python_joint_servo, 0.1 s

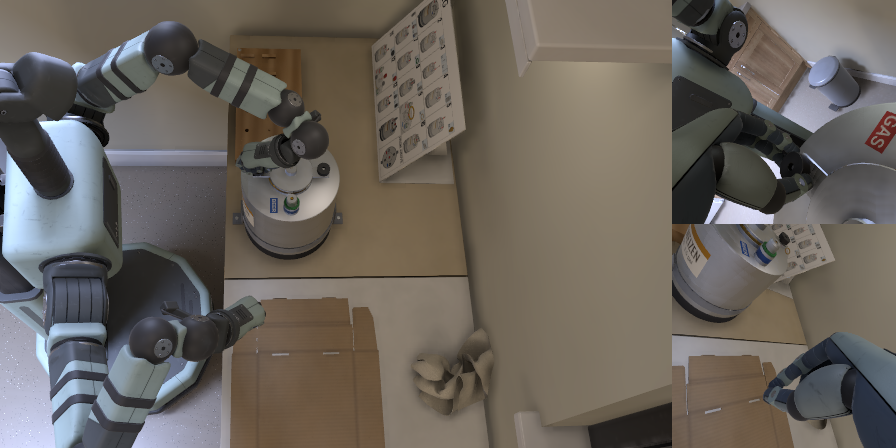R joints 159 78 68 133 78 -26 -60, 360 -266 1047, 0 0 -100, 83 56 0, 0, tips 13 37 104, 14 46 105, 5 37 57, -8 35 50. L joints 140 -6 23 77 -29 -103 -141, 420 63 1019, -2 2 -100, 95 -30 -2, 18, tips 15 -25 104, 20 -55 105, 4 -54 105, -8 -36 47. Torso joints 653. Base. Camera 372 -599 2264, 14 38 -91, 99 -14 9
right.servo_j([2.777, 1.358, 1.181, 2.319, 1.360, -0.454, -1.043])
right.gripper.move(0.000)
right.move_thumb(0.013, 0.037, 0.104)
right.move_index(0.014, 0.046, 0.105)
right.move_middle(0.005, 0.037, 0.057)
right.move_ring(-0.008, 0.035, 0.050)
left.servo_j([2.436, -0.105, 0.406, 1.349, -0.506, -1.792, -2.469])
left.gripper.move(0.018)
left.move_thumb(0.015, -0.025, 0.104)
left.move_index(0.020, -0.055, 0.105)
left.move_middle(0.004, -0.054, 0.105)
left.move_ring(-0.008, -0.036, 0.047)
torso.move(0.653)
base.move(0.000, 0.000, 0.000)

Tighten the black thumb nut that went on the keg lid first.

right.servo_j([2.777, 1.357, 1.181, 2.321, 1.359, -0.454, -1.039])
right.move_thumb(0.013, 0.039, 0.103)
right.move_index(0.014, 0.044, 0.104)
left.servo_j([2.439, -0.103, 0.401, 1.350, -0.512, -1.797, -2.474])
left.gripper.move(0.002)
left.move_thumb(0.010, -0.054, 0.090)
left.move_index(0.017, -0.036, 0.098)
left.move_middle(0.005, -0.040, 0.098)
left.move_ring(-0.008, -0.035, 0.047)
